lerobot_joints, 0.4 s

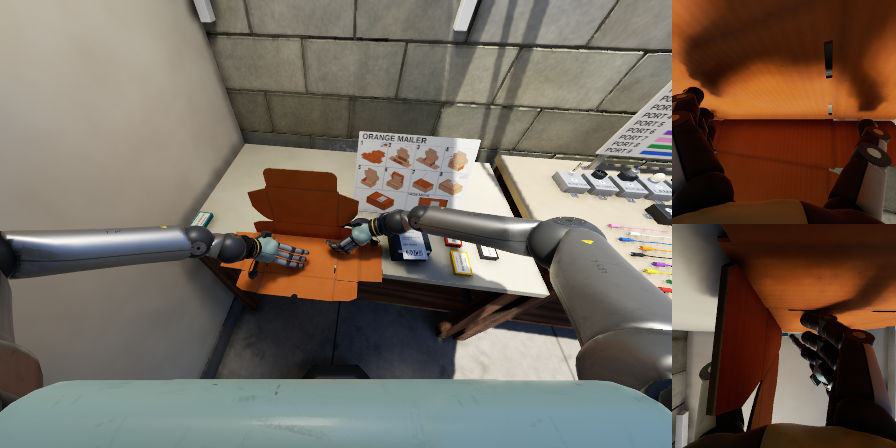R joints 66 34 -102 79 -16 22 -42, 584 6 838, 12 83 -54, -99 9 -9, 39, tips 0 -28 144, 23 27 146, 0 28 147, -23 28 146. L joints 77 57 -117 110 -16 -23 5, 545 183 828, 49 -37 -79, 52 85 -7, 126, tips 0 93 133, 23 -90 137, 0 -89 137, -23 -89 137. Torso joints 774. Base. Head 0 52. Camera 129 1 1494, 62 0 -79, 0 -100 0
{"right_j1.pos": 65.6, "right_j2.pos": 34.4, "right_j3.pos": -101.5, "right_j4.pos": 78.9, "right_j5.pos": -15.9, "right_j6.pos": 21.8, "right_j7.pos": -41.8, "right_grip.pos": 31, "right_thumb_x.pos": 0.0, "right_thumb_y.pos": -28.4, "right_thumb_z.pos": 144.3, "right_index_x.pos": 23.0, "right_index_y.pos": 27.0, "right_index_z.pos": 146.0, "right_middle_x.pos": 0.0, "right_middle_y.pos": 28.3, "right_middle_z.pos": 146.9, "right_ring_x.pos": -23.0, "right_ring_y.pos": 27.5, "right_ring_z.pos": 146.2, "left_j1.pos": 76.9, "left_j2.pos": 56.7, "left_j3.pos": -116.7, "left_j4.pos": 110.4, "left_j5.pos": -15.5, "left_j6.pos": -23.0, "left_j7.pos": 4.7, "left_grip.pos": 100, "left_thumb_x.pos": 0.0, "left_thumb_y.pos": 93.1, "left_thumb_z.pos": 133.2, "left_index_x.pos": 23.0, "left_index_y.pos": -89.8, "left_index_z.pos": 137.2, "left_middle_x.pos": 0.0, "left_middle_y.pos": -88.6, "left_middle_z.pos": 137.5, "left_ring_x.pos": -23.0, "left_ring_y.pos": -88.6, "left_ring_z.pos": 137.5, "t1.pos": 773.7, "forward.pos": 0.0, "left.pos": 0.0, "turn_left.pos": 0.0, "pan.pos": 0.0, "tilt.pos": 51.7}

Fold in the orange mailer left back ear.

{"right_j1.pos": 64.7, "right_j2.pos": 34.4, "right_j3.pos": -102.5, "right_j4.pos": 78.2, "right_j5.pos": -16.0, "right_j6.pos": 21.2, "right_j7.pos": -42.7, "right_grip.pos": 19, "right_thumb_x.pos": 0.0, "right_thumb_y.pos": -23.9, "right_thumb_z.pos": 143.4, "right_index_x.pos": 23.0, "right_index_y.pos": 40.0, "right_index_z.pos": 148.5, "right_middle_x.pos": 0.0, "right_middle_y.pos": 28.5, "right_middle_z.pos": 146.4, "right_ring_x.pos": -23.0, "right_ring_y.pos": 27.8, "right_ring_z.pos": 146.2, "left_j1.pos": 82.6, "left_j2.pos": 65.1, "left_j3.pos": -116.7, "left_j4.pos": 109.3, "left_j5.pos": -19.5, "left_j6.pos": -4.2, "left_j7.pos": -10.0, "left_grip.pos": 100, "left_thumb_x.pos": 0.0, "left_thumb_y.pos": 77.2, "left_thumb_z.pos": 144.2, "left_index_x.pos": 23.0, "left_index_y.pos": -74.6, "left_index_z.pos": 146.0, "left_middle_x.pos": 0.0, "left_middle_y.pos": -71.2, "left_middle_z.pos": 146.6, "left_ring_x.pos": -23.0, "left_ring_y.pos": -71.2, "left_ring_z.pos": 146.6, "t1.pos": 773.0, "forward.pos": 0.0, "left.pos": 0.1, "turn_left.pos": 0.0, "pan.pos": 0.0, "tilt.pos": 51.7}
